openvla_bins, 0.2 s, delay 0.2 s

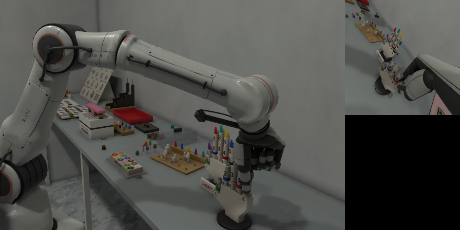R 197 180 784, 0 96 27, 46 -24 86, 1, tips 19 51 175, 23 82 178, 9 64 89, -14 61 79, -31 59 72. Base. Camera 508, 2 -97 -26

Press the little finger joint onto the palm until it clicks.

129 126 127 128 128 128 0 128 128 128 128 128 128 128 128 128 128 128 128 128 128 128 128 128 128
